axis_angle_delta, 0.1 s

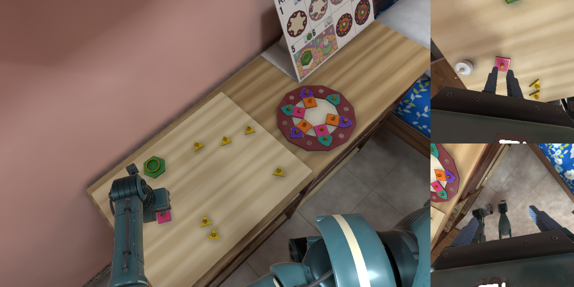R 371 -189 1053, 0 0 -100, 0 -100 0, 110. L 238 594 891, 1 -1 -100, 12 -99 1, 20. Base. Camera 45 357 1668, 44 8 -89, -5 -99 -11

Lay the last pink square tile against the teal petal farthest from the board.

left position: 0.0 0.0 -0.3; rotation: 0.99 0.07 0.11 0.2
base: 0.0 0.0 0.0
